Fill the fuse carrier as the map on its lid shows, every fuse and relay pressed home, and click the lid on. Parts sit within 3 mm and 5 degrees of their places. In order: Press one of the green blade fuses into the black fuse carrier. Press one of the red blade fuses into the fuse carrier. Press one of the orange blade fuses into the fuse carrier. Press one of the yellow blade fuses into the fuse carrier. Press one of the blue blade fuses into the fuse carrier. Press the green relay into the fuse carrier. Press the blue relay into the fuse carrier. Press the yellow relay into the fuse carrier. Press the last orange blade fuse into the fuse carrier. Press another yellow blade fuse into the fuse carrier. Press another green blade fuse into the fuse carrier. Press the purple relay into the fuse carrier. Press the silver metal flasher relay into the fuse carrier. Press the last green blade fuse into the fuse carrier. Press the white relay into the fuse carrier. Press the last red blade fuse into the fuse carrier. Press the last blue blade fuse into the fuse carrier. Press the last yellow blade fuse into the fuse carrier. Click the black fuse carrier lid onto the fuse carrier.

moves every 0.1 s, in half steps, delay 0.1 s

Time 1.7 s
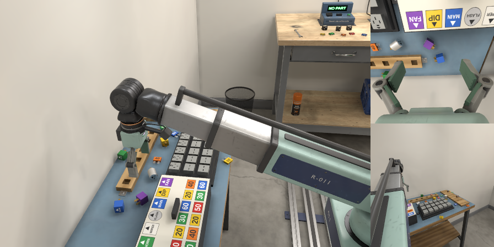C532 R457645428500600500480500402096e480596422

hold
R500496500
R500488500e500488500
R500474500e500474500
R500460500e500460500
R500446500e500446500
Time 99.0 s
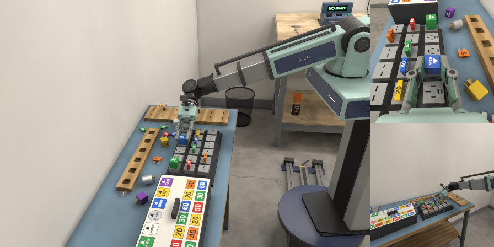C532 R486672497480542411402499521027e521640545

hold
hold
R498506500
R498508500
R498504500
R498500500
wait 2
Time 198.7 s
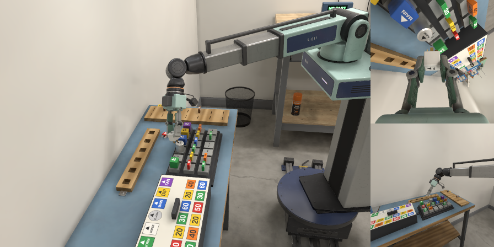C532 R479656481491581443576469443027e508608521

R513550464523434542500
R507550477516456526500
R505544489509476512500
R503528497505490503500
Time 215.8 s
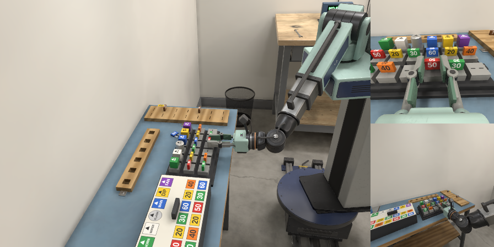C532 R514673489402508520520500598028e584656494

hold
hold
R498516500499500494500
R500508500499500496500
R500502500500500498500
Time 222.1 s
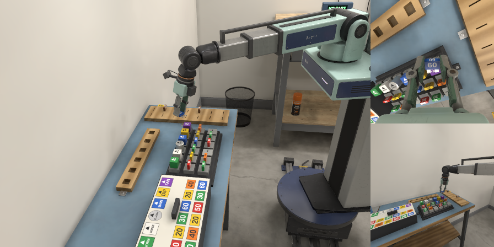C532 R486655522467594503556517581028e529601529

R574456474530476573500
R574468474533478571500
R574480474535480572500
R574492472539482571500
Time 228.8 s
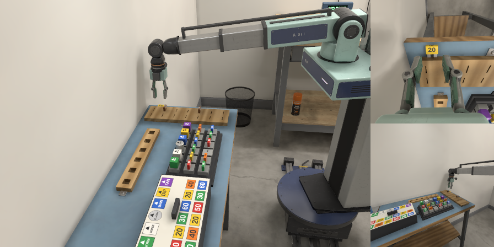C532 R458675588498600492598501480038e484616589

hold
hold
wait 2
R500506502
R500514502
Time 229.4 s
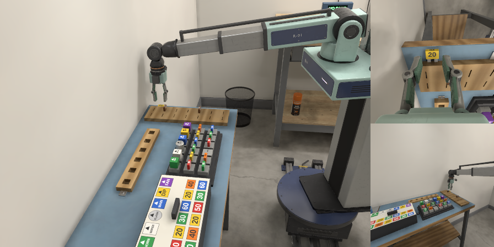C532 R458677588499600491598499479038e483617590

R499524504
R501532504500498502500
R501534502
R501532502
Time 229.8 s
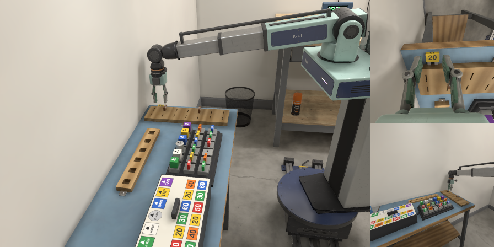C532 R458681588498600491598500480038e484621590

R500524500
R500516500
hold
R500504500500500500462
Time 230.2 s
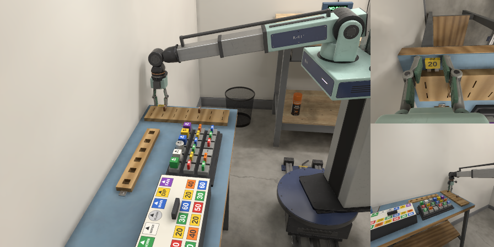C532 R458685589498600491598500480038e484624591

hold
hold
hold
R500498500
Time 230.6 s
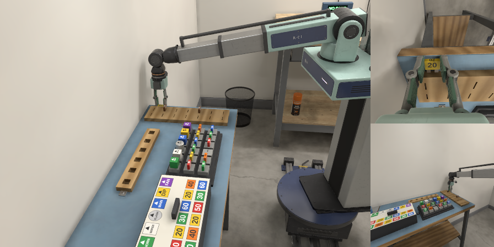C532 R458685589498600491598500480028e484624591

R500486500
R501468496
R508438483503494507500
R518414465505486514500
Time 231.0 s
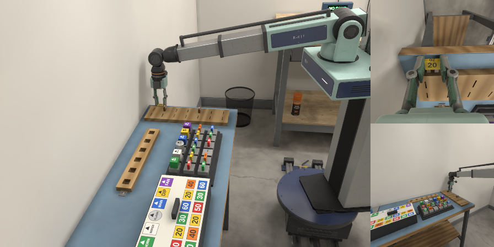C532 R458682588498600491598500480028e484621590

R532402434508474527500
R545406412512466536500
R554420391517458543500
R558432382520454546500
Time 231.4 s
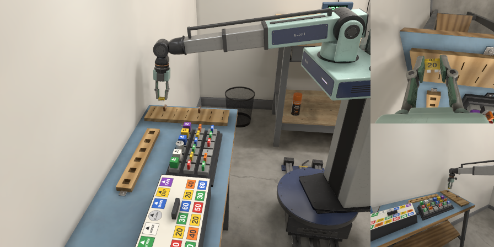C532 R463668578485599495599515494028e499608577

R560444376524452547500
R560454374528454548500
R563464373532454547500
R563470371534456547500
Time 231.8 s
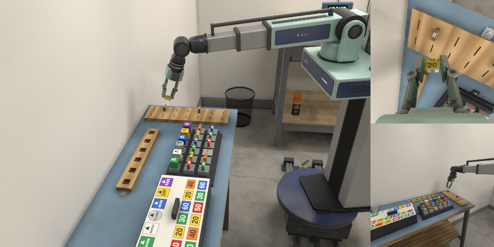C532 R471659561464593500592536519028e517605563

R563476371539456546500
R563480371541458544500
R563484371545460545500
R563488371547462544500
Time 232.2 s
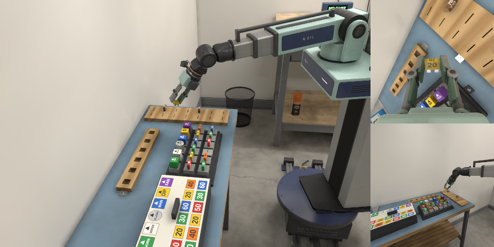C532 R483655538438578507569550551028e545609538

R562492369550464542500
R562496369552468541500
R560500368556472542500
R561504370558474542500
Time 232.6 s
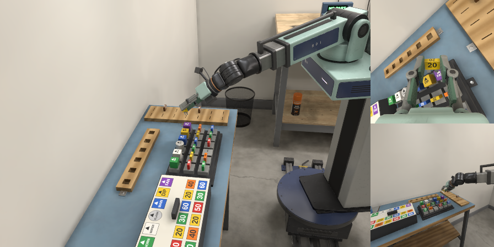C532 R493654518420558513546546576028e562617519

R561510370560478541500
R561516372561480539500
R559526372561484539500
R555536377559488536500
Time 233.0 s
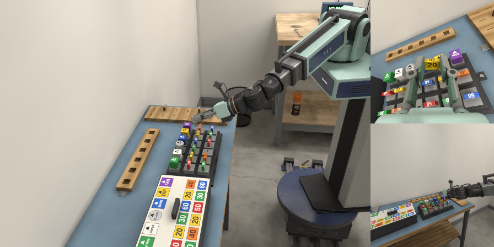C532 R503656497407534518527526593028e575631500

R547550394552492533500
R538558415542496524500
R525556446527498517500
R513546472
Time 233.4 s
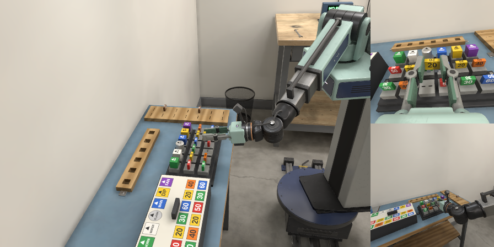C532 R510662482403513520520505598028e581645488

R504530491
hold
hold
hold
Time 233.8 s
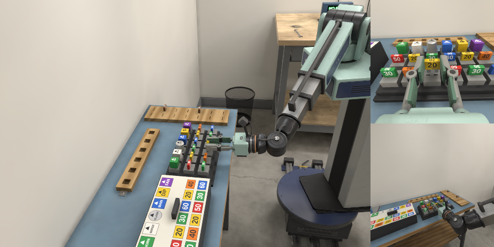C532 R512668479402508520520500598028e582652484

hold
R499504498500500498500
R497506497501500496500
R497510497
R499512498
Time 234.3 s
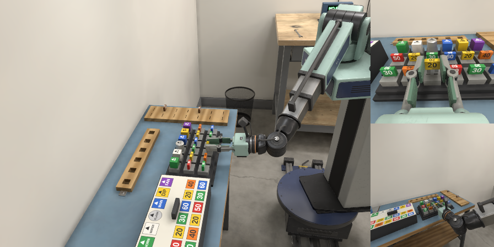C532 R512669478402509520520500598028e581653484

R500512500
R500514500
R500516500
R500520500
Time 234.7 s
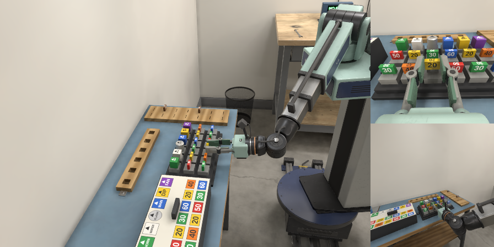C532 R511671478402510520520499598028e581654484

R500526500499500498500
R498530500497500493500
R498532500498500491500
R498534500499500487500
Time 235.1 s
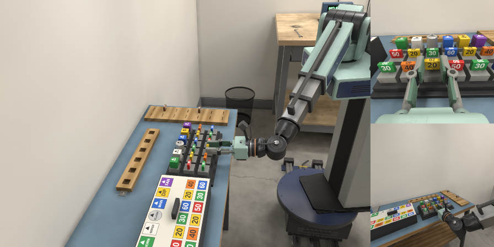C532 R512672478402508520520500598028e581656484

R498534500
hold
hold
R500518500499500494500
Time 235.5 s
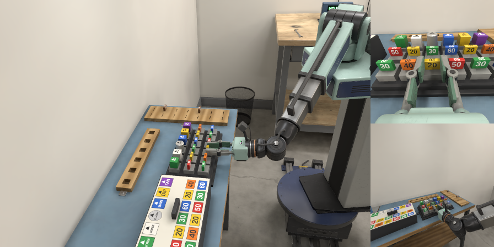C532 R512673478402509520520500598028e581657484

R496502499500500500500
hold
hold
hold
hold
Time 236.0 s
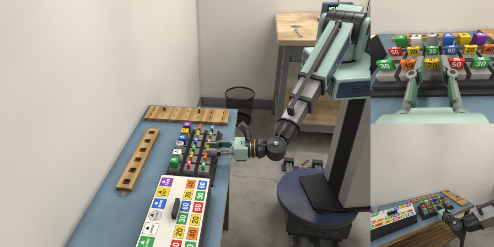C532 R512673478402509520520500598028e581656484

hold
R498500500
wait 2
R498502500500498500510
R498500500500498500505
R496488499
R497470495499500498500
R493440484489502493500
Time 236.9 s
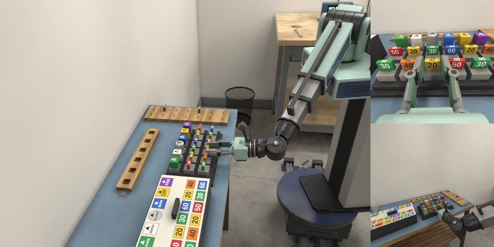C532 R511672478402509519519500598033e581655484

R489416469477504486495
R479406442460506476500
R471410423448510467500
R464424407437514461500
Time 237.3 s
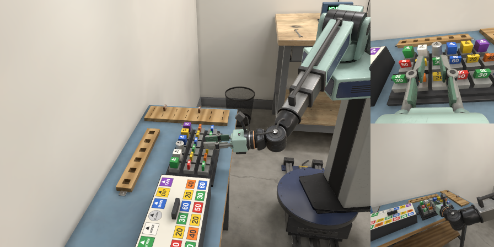C532 R510662474404517520521508597028e579643481

R462438401434520458500
R461452396432526455500
R459460396435530454500
R459468394437534452500
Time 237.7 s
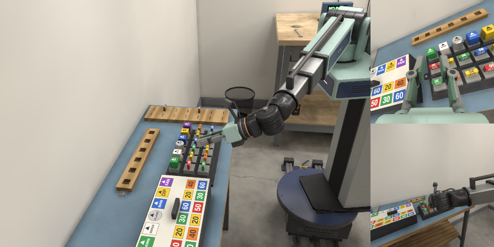C532 R503650457415549518539537584028e566616464

R459474394440538451500
R459480394442544451500
R459486396446548450500
R457492395450550449500
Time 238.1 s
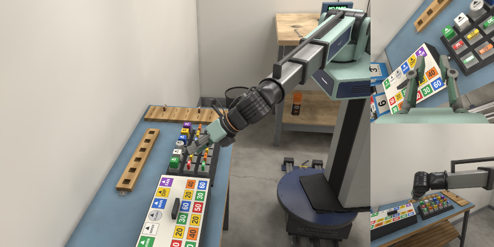C532 R497646442432572514562547563028e553604453

R457498395455552448500
R457504395459556447500
R457512395463558446500
R456522397470560446500
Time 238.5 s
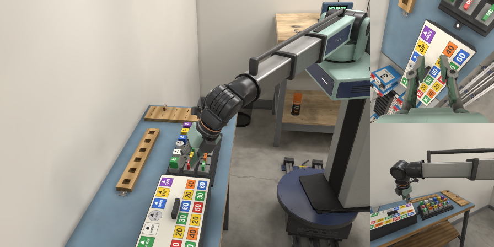C532 R490646424462592508591535524028e526593436

R460534400475558447500
R464548416482552453500
R471556432486542462500
R482554455491528475500
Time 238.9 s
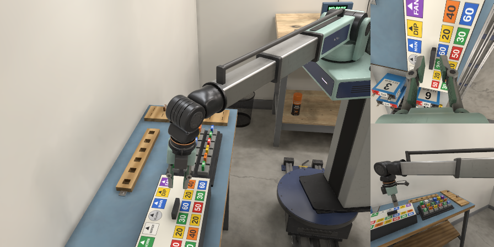C532 R484650410489599503599512494028e509594426

R492546473495514486500
R496530489497506493500
R499514498
hold
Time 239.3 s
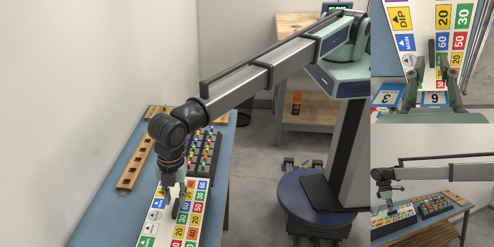C532 R482658404500600500598500482028e500600421

hold
hold
R500506500
R500514502
R500526502500500502500
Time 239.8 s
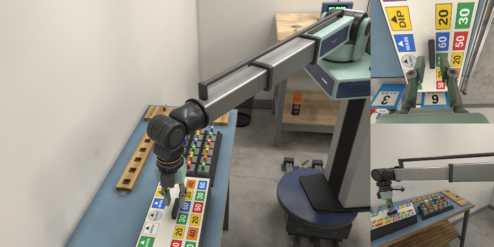C532 R482659404501600500598499482028e500602421

R500534502
R500536502
R500532502
R500524500
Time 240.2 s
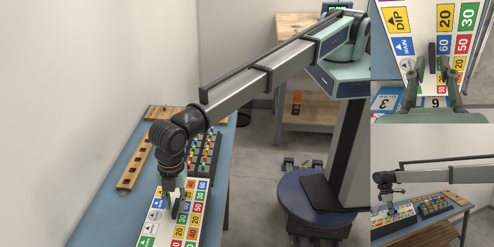C532 R482664404500600500598500482028e500606422

R500516500
hold
hold
R500500500500500500472
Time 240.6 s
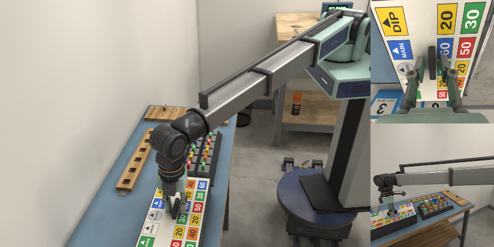C532 R482666404500600500598500482028e500608422

hold
hold
hold
hold
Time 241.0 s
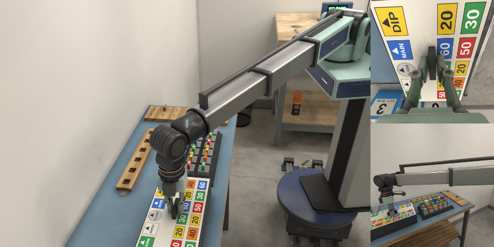C532 R482666404500600500598500482011e500608422

hold
R500498500
R500488500
R500474502
R502444509
R504420519
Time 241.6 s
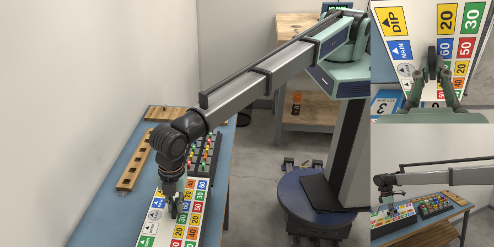C532 R482664404500600500598500482011e500605422

R510402544
R515402569
R521410595
R523424612500502500500
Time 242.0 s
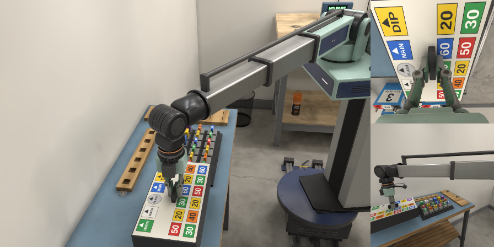C532 R483650411500600500598500482011e502592431

R525438623
R525450629
R527460632
R526468633
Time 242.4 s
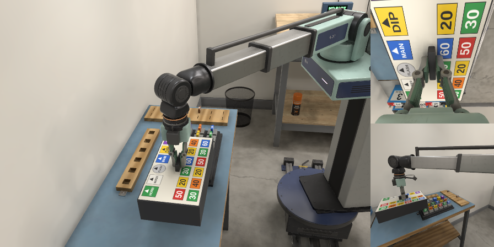C532 R487640431500600499598500481011e507584450

R526476633
R526480635
R528484636
R528490636
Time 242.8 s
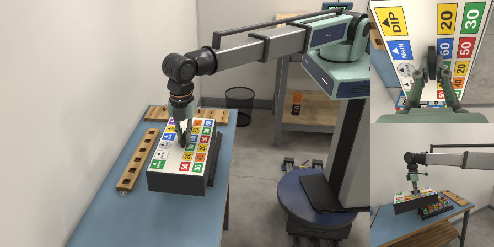C532 R491636452500600499598500481011e512581470

R528500634500502500500
R527508632
R525520621
R522530606
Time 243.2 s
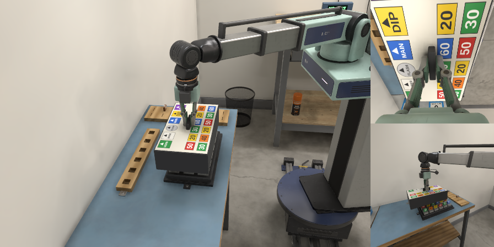C532 R495637474500600499598500480011e517582489

R515548577
R509562549
R504570526
R502572511
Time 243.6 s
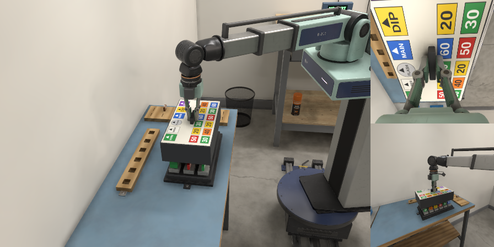C532 R497643485500600499598500480011e519588498

R501562504
R501552502
R500538500
R500526500
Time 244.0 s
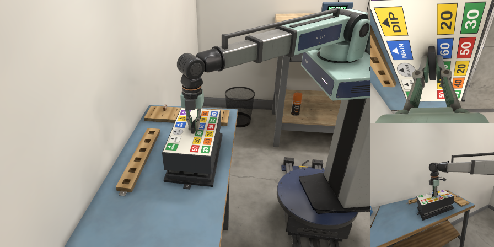C532 R497655487500600499598500480011e520598499

hold
hold
hold
hold
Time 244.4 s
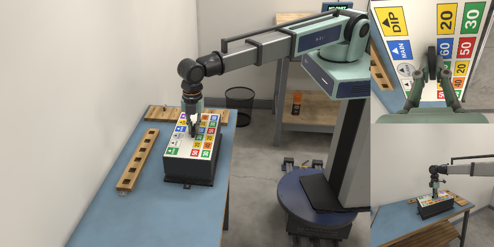C532 R497657487500600499598500480011e520600499

R502500500
R502502500
R502504500
R500504500
R500506500
R500508500
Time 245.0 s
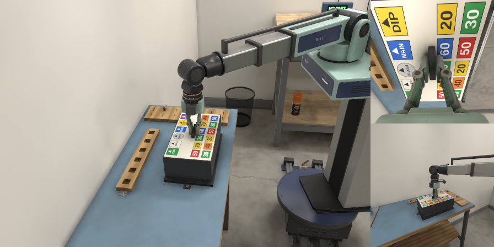C532 R497658487500600499598500480011e520600499

R500514500
R500516500502502499500
R500518500
R500520500
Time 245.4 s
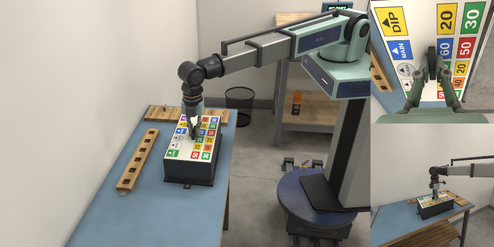C532 R497660487500600500598500480011e519603499

R502522500500500500500
R502524500
R502524500
R500528500
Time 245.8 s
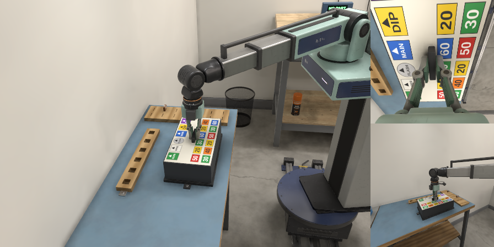C532 R497663487500600500598500479011e519605498

R500534500
R500536500
hold
hold
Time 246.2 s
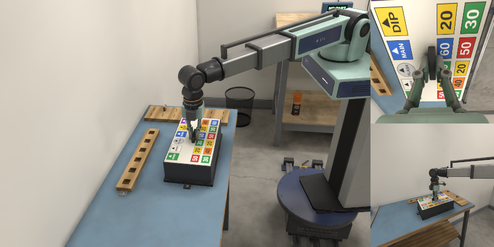C532 R497663487499600500598501479011e519605498

R496502499500500500500
hold
hold
hold
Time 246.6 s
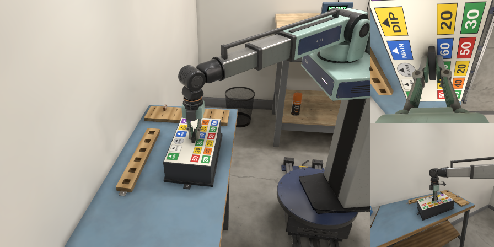C532 R497663487499600500598501479011e520605499

hold
R496508499
R496510499
R496506499
R496500499
R496498499
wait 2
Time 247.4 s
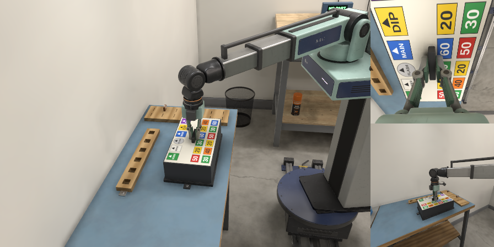C532 R497663487499600500598501479011e520605499

R496502499500500500514
hold
R496492499
R496476499500500500540
R500444500500500500534
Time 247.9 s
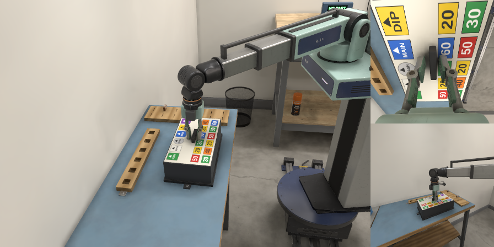C532 R497662487499600500598501479037e519604498

R504416501
R519394508
R537388517
R566400532
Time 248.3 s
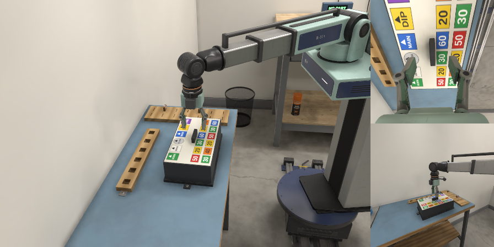C532 R499647488499600500598501479060e522591499

R590420544
R598448547
R590470544
R570488533
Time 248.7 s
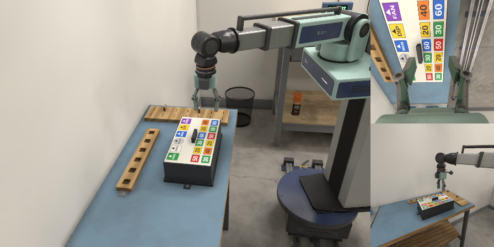C532 R513637495499600500598501479060e535582507

R548496524
R528498513
hold
hold
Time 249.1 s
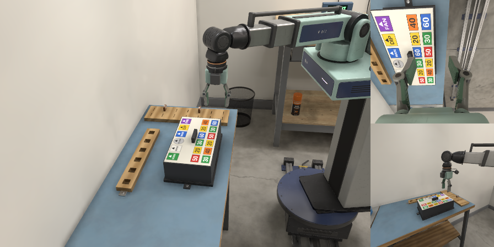C532 R519636498499600500598501479060e542582510

hold
hold
hold
hold
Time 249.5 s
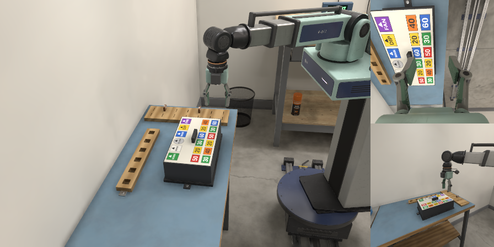C532 R519636498499600500598501479060e542582510

hold
hold
hold
